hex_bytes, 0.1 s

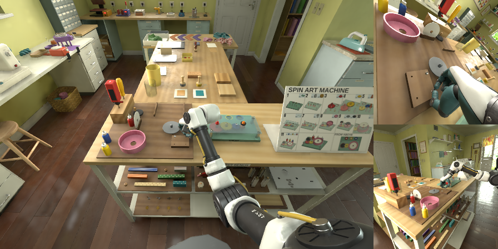R -1 586 545, -1 100 1, -68 -2 73, 0, tips 17 35 106, 19 54 108, 7 43 71, -10 41 64, -21 39 58. Base. Head -23 42. Camera 617, 0 69 73, 100 0 0

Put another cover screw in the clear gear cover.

7507DD77F80480285EFFD800800800800800800800800800800800800800800800800800800800800
